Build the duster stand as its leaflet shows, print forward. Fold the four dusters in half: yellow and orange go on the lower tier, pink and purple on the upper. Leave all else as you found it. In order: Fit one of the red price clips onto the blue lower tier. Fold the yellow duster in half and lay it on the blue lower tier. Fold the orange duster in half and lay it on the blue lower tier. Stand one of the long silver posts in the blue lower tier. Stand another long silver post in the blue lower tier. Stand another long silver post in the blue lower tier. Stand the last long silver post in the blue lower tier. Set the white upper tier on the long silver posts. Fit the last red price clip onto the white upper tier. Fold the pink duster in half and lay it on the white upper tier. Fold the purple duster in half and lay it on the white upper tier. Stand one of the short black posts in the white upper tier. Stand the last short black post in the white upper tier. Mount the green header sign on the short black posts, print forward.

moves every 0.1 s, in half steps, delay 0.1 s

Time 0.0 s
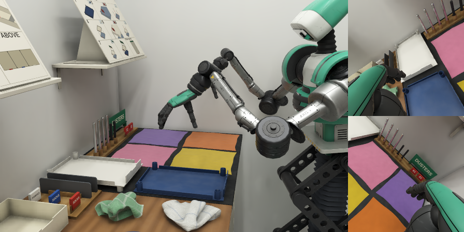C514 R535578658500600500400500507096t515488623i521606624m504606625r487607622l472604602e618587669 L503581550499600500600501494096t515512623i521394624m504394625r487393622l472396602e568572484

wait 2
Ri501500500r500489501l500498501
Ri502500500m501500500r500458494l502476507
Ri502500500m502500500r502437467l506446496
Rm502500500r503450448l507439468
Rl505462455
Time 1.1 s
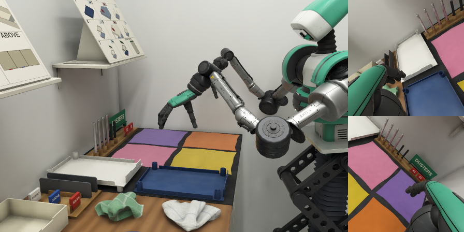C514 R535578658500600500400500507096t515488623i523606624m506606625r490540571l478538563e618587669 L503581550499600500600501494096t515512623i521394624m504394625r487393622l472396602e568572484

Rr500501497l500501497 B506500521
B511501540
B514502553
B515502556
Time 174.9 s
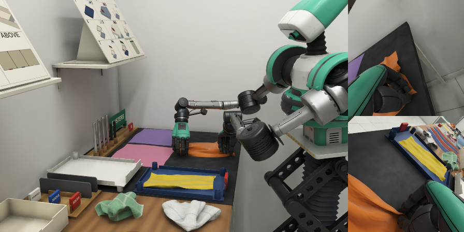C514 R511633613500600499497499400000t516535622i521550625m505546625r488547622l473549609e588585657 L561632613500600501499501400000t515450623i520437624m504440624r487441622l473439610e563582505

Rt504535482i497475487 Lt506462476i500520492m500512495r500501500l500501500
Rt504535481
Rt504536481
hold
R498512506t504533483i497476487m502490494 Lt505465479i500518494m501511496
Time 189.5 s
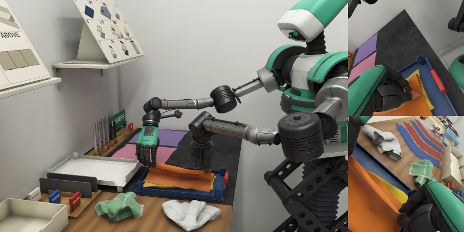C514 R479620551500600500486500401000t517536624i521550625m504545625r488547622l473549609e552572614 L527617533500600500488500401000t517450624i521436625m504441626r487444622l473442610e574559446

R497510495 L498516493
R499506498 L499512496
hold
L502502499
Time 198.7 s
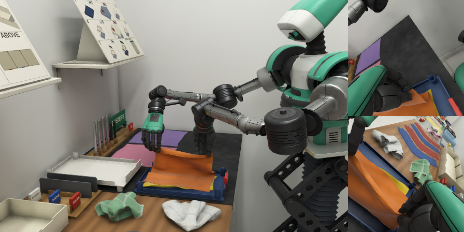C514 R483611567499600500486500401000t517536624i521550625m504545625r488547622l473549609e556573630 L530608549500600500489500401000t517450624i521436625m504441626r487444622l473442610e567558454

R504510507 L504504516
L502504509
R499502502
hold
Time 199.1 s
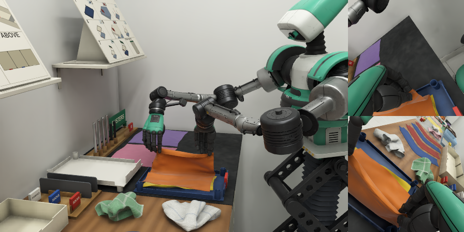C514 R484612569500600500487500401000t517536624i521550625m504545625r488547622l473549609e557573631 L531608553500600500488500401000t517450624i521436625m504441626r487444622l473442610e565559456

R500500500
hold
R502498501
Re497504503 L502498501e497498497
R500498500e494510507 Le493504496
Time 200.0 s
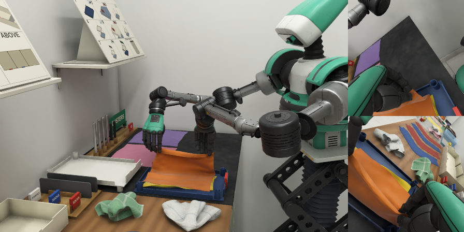C514 R484612569500600500486500401000t517536624i521550625m504545625r488547622l473549609e556577633 L531609553500600500489500401000t517450624i521436625m504441626r487444622l473442610e564561455

Re485534510 Le485530494
Re483536510 Le485532496
Re483536508 Le483530495
Re481536507 Le482530497
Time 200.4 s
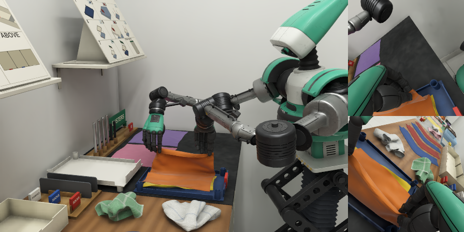C514 R484612569500600500486500401000t517536624i521550625m504545625r488547622l473549609e553584635 L531608553500600500489500401000t517450624i521436625m504441626r487444622l473442610e561567454

R502498501e482534506 Le482530497
R502500501e484530506 Le484528498
Re484526504 L500500500e486524498
R500500500e487520501 Le487520501
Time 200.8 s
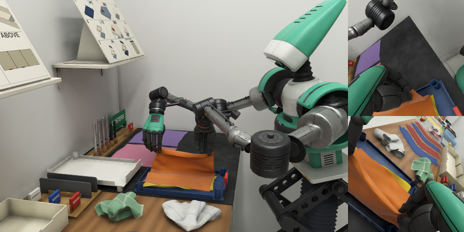C514 R484612569500600500487500401000t517536624i521550625m504545625r488547622l473549609e549591636 L531608553500600500489500401000t517450624i521436625m504441626r487444622l473442610e558573453

R500502500e492516500 Le491514502
Re494508500 L502500501
R502500501501500498500
hold
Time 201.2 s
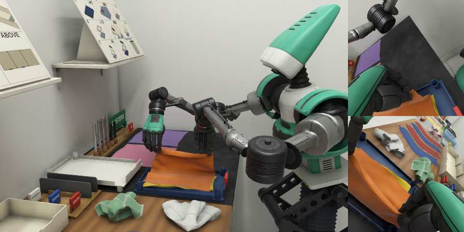C514 R484612569500600500487500401000t517536624i521550625m504545625r488547622l473549609e547595637 L531608553500600500489500401000t517450624i521436625m504441626r487444622l473442610e556576453

hold
hold
hold
R499502496502500501500 L499500496502500499500
R498502493506500500500 L498500491504500499500
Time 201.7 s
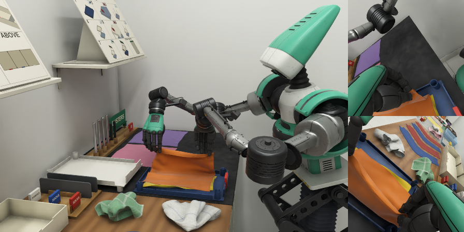C514 R484612569500600500487500401000t517536624i521550625m504545625r488547622l473549609e547594637 L531608553500600500489500401000t517450624i521436625m504441626r487444622l473442610e556576453

R499500489511500499500 L495500486509500498500
R498500485513500497500 L496500482511500497500
R497500481516500496500 L494500476516500496500
R494502476519500497500 L493502471518500494500
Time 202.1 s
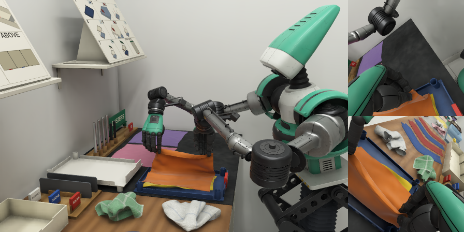C514 R483612567501600506487506401000t517536624i521550625m504545625r488547622l473549609e545593634 L530608550501600506489506401000t517450624i521436625m504441626r487444622l473442610e558578450

R493504471524500496500 L491504464522500494500
R492506467526502495500 L490506458524500494500
R493508465526502495500 L490510454524500494500
R493510465526500495500 L489514456526500495500
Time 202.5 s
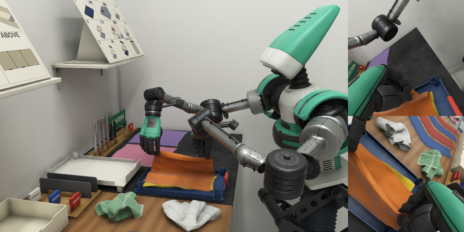C514 R482613562505597522487523403000t517536624i521550625m504545625r488547622l473549609e540588625 L529609544505598521489521403000t517450624i521436625m504441626r487444622l473442610e566583443

R492516467526500495500 L490518458526500495500
R491520471526500495500 L490522458524500494500
R493524473526500495500 L490528458525500492500e536516483
R495526474526500495500 L491532463524500494500
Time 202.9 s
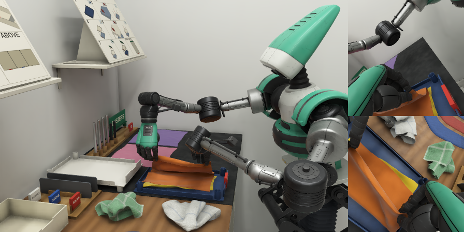C514 R481616556509591540488541410000t517536624i521550625m504545624r488547622l473549609e537582612 L527612535508592538490539408000t517450624i521436625m504441626r487444622l473442610e576587437

R495524478524500496500 L494532469522500494500
R496522482522500495500 L495530478520500495500
R495520486518500496500 L496528484516500496500
R497518489513500497500 L499526487513500497500
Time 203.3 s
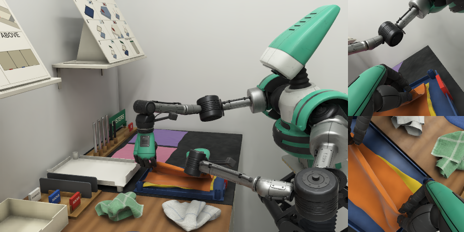C514 R480621552513582555490557418000t517536624i521550625m504545624r488547622l473549609e536578598 L525618529512584553492554416000t517450624i521436625m504441626r487444622l473442610e581591435

R498514493511498499500e504482468 L500520492509500498500
R499510496508498500500e504484478 L499514496507500498500
R501502498504500501500e499490489 L501506498
hold
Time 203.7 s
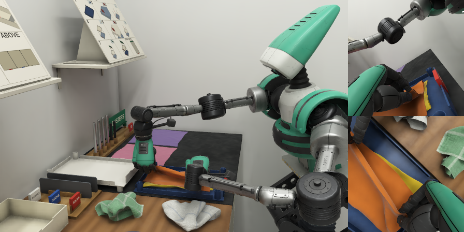C514 R480624551513577562492564423000t517536624i521550625m504545624r488547622l473549609e537574590 L525622528513579559493560421000t517450624i521436625m504441626r487444622l473442610e583594436

R499500502
hold
hold
hold
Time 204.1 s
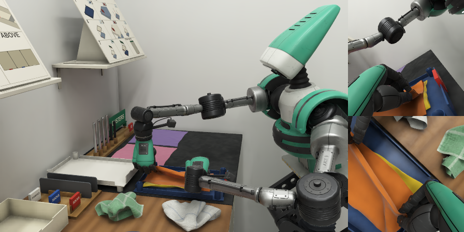C514 R480624551514577563491564423000t517536624i521550625m504545624r488547622l473549609e537574591 L525623528514579560493561421000t517450624i521436625m504441626r487444622l473442610e583594436

Rt500509497i500492497m500500499r499502500l499502501 Lt500490496i499506498m500503498r500499500l499499500
Rt499502499i500502500m500509501r499508500l499507501 Lt499503500i499502499m500499499r500494500l499495500
Rt498493500i500514501m500515501r499518500l499515501 Lt499518501i500498500m500494500r500491500l500493500
Rt498491501i499514500m500517501r500515500l500516500 Lt499522500i500497500m501493500r500490500l500493500
Rt499491501i500517500m500514500r501509499 Lt499520500i500496501l500493500
Ri500509499m500509500r501506500l501507499 Lt499510500
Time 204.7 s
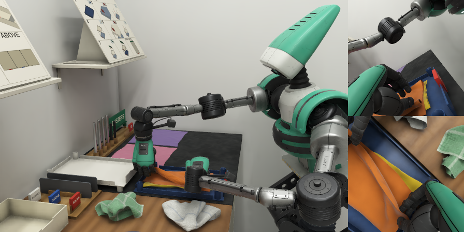C514 R480624551514577563491564423013t515531624i521559626m504558625r487562622l472562610e537574591 L525623528514579560493561421013t516464625i521435625m504436625r487436622l473435610e583594436

Li500499500m500499500
Lt500501500
Rl500501500
hold
hold
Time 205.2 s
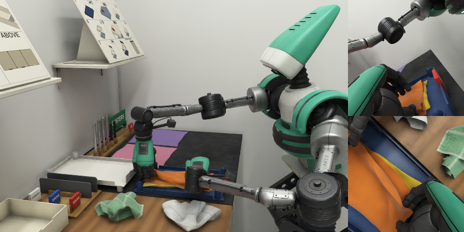C514 R480624551514577563491564423027t515526624i521568625m504567625r488568622l472570609e537574591 L525623528514579560493561421026t515474624i521433625m504433625r487432622l472431610e583594436

hold
R500496494498500499500r500501500l500501500 L499496496m500499500r500499500l500499500
R499494489494500500500t500499500i500501500m500501500r500502500l500502500 L496494491498500501500t500501500i500499500m500498500r500498500l500498500
R498490483491500502500 L496488484496500501500
R497486481489500503500t500498500i500502500m500502500r500502500l500502500e498488508 L495484480493500502500t500503500i500497500m500498500r500498500l500497500
R497480481484500504500m500502500e495484517 L495480478491500502500
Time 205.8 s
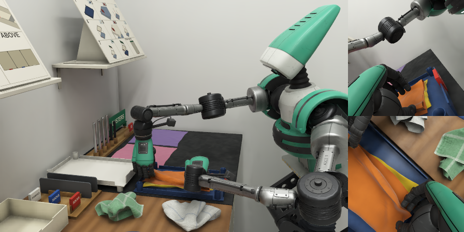C514 R479624549513579560491561421028t515525624i521568625m504568625r488569622l472571609e537574590 L525622526513580558492559420028t515474624i521432625m504431625r487431622l472429610e583593435

R496478482482500506500t500497500i500503500m500503500r500502500l500502500e492486529 L493476480489500503500t500503500m500498500r500498500l500498500
R499476487480500505500t500498500i500502500 L494474482487500503500i500498500r500498500
R500474492481500503500t500497500i500502500m500503500r500503500l500503500 L496474482487500503500t500502500i500498500m500498500r500497500l500498500
R502470494479500503500l500502500 L498472485487500503500i500498500m500498500
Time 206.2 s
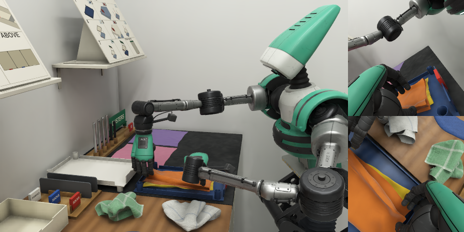C514 R479620544510586550489551415033t515523624i521571625m504571625r488571622l472573609e536571595 L523617521512585552491553416033t515477624i521429625m504429625r487429622l472427610e583590434

R501468496480500505500t500498500i500502500m500502500r500502500l500503500 L497470487487500503500t500502500i500498500m500497500r500498500l500497500
R501466498480500505500t500498500i500502500 L499470489487500503500m500498500
R501464498480500505500t500498500i500502500m500502500r500502500l500502500 L498470491487500503500t500502500i500498500m500498500r500498500
R502468499482500504500 L499474496489502503500
